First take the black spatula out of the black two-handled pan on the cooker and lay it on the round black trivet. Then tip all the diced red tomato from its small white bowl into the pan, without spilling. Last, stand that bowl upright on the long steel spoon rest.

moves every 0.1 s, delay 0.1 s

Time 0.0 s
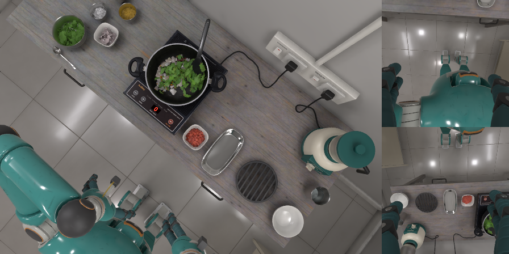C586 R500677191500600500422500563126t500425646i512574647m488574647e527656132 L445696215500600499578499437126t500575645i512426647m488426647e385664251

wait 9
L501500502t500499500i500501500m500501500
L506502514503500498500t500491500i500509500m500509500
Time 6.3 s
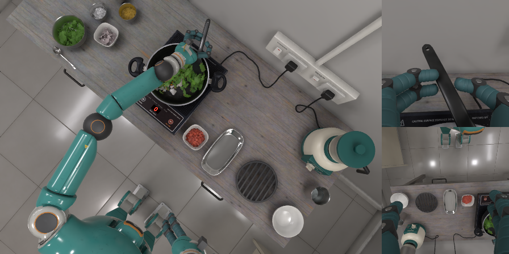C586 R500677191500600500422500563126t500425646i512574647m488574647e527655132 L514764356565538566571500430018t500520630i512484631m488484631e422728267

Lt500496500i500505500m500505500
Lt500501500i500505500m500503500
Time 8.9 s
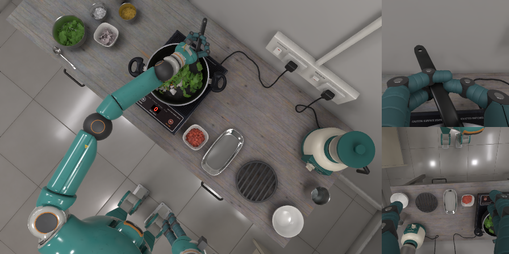C586 R500677191500600500422500563126t500425646i512574647m488574647e527655132 L514764356565538566571500430000t500506627i512501629m488499629e423728267

L500498500
L499490499
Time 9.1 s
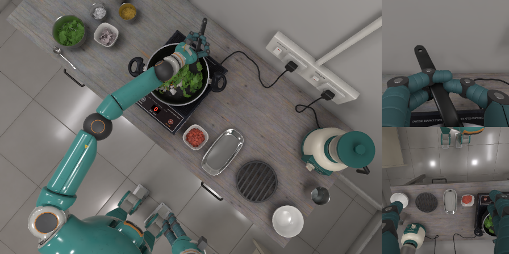C586 R500677191500600500422500563126t500425646i512574647m488574647e527655132 L514764356565538566571500430000t500506627i512501629m488499629e423728267

L498479497
L495470493
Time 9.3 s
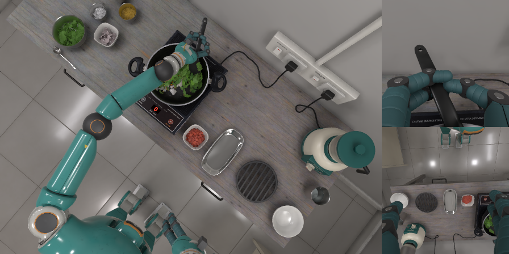C586 R500677191500600500422500563126t500425646i512574647m488574647e527655132 L514761356565538566571500430000t500506627i512501629m488499629e420725268

L491465488
L487461483e466469510
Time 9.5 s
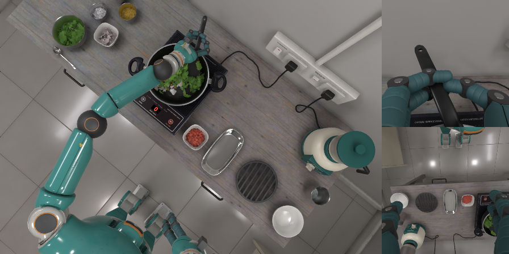C586 R500677191500600500422500563126t500425646i512574647m488574647e527655132 L512755354565538566571500430000t500506627i512501629m488499629e414720270

L486461481e467470507
L487468484e473479504
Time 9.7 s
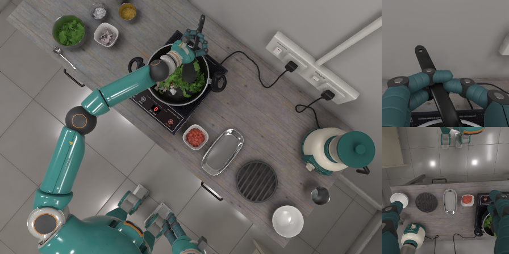C586 R500677191500600500422500563126t500425646i512574647m488574647e527656132 L509746350565538566571500430000t500506627i512501629m488499629e407713272

L491476488500501500500e482485502
L496489494e491491500
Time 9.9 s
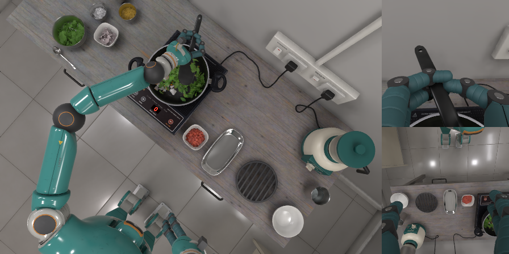C586 R500677191500600500422500563126t500425646i512574647m488574647e527656132 L507740347565538566571500430000t500506627i512501629m488499629e403710272

L499497498
hold
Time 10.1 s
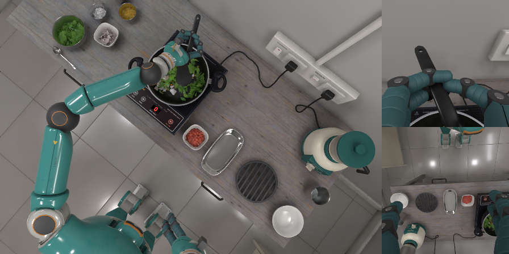C586 R500677191500600500422500563126t500425646i512574647m488574647e527656133 L506738346566538565571500429000t500506627i512501629m488499629e402709272

hold
L508500488500501501500
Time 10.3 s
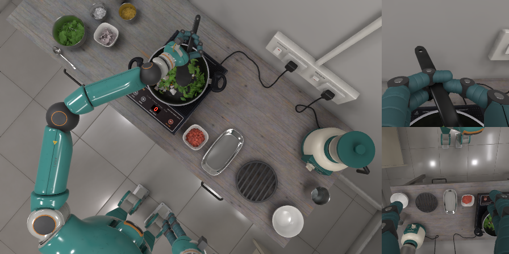C586 R500677191500600500422500563126t500425646i512574647m488574647e527656133 L506738346566538565571500429000t500506627i512501629m488499629e402709272

L516500474500503501500
L524500463499505502500
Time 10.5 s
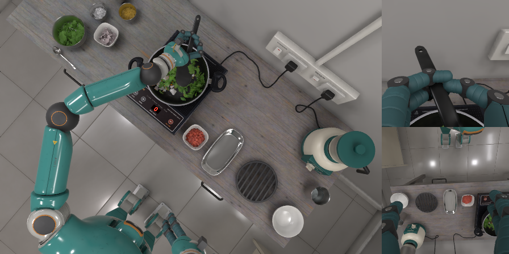C586 R500677191500600500422500563126t500425646i512574647m488574647e527656133 L508738343566538565570500428000t500506627i512501629m488499629e402709272

L526502458499506502500
L528502454499507502500
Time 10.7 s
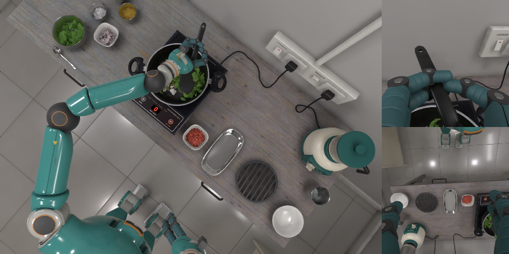C586 R500677191500600500422500563126t500425646i512574647m488574647e527656133 L513738334568540562567501426000t500506627i512501629m488499629e404708272

L528503454499506502500
L529503454499506502500e517494495
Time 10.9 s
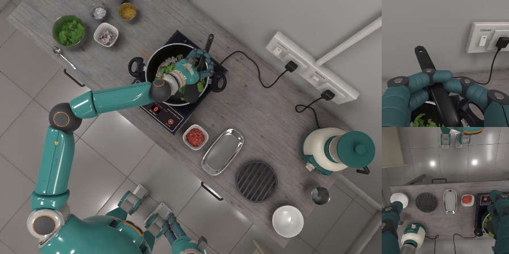C586 R500677191500600500422500563126t500425646i512574647m488574647e527656133 L519739324570541558563501422000t500506627i512501629m488499629e407708271

L529504454499506503500
L528505455499507503500
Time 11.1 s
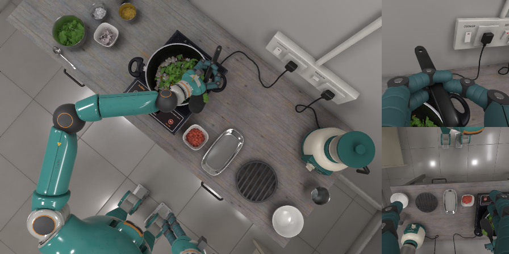C586 R500677191500600500422500563126t500425646i512574647m488574647e527656133 L525740314572542555560502420000t500506627i512501629m488499629e411707270

L528507455499507502500
L527508455499506502500
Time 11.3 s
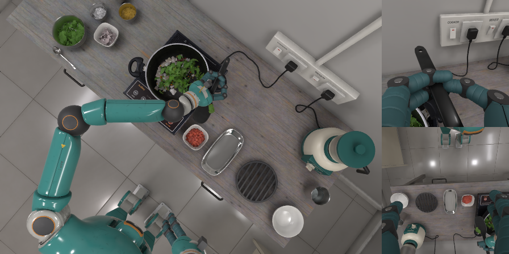C586 R500677191500600500422500563126t500425646i512574647m488574647e527656133 L531741304574544551555502417000t500506627i512501629m488499629e415707269

L528508455499506503500
L528508455499506502500
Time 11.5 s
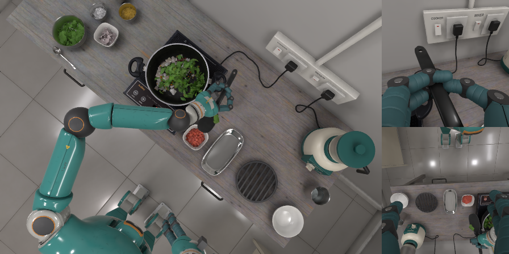C586 R500677191500600500422500563126t500425646i512574647m488574647e527656133 L537743294575546547552503414000t500506627i512501629m488499629e420708267

L528510455499506502500e525502488
L527513456500506502500e527501486
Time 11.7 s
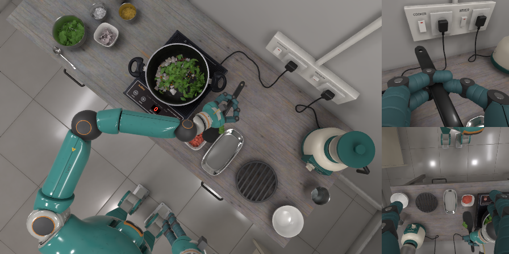C586 R500677191500600500422500563126t500425646i512574647m488574647e527656133 L543745284577547543548503412000t500506627i512501629m488499629e426708264

L527513456500506502500
L527515456499506502500
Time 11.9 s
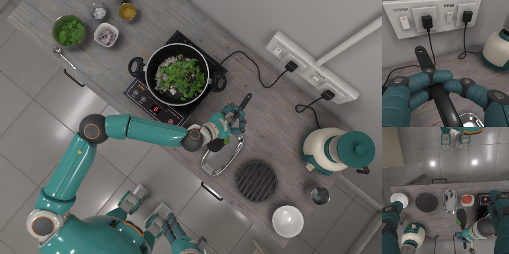C586 R500677191500600500422500563126t500425646i512574647m488574647e527656133 L549748274578548540544504410000t500506627i512501629m488499629e432709261

L527517457499506503500
L526519458499506503500
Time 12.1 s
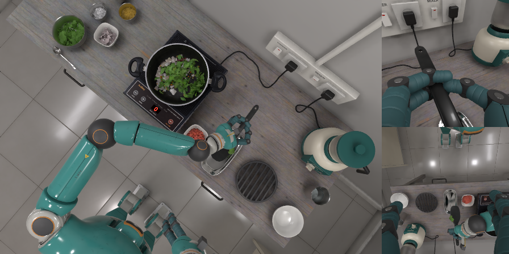C586 R500677191500600500422500563126t500425646i512574647m488574647e527656133 L555751265579550536540504408000t500506627i512501629m488499629e438711257

L526520458499506502500
L526522458499506502500
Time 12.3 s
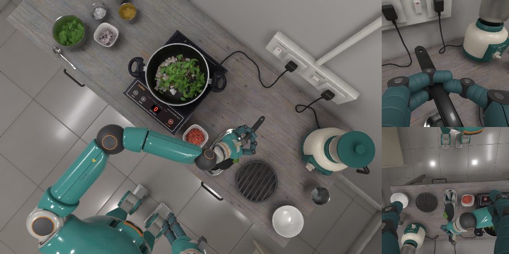C586 R500677191500600500422500563126t500425646i512574647m488574647e527656133 L561755255579552532535504407000t500506627i512501629m488499629e444714252

L525523459499506502500
L525524459499505502500
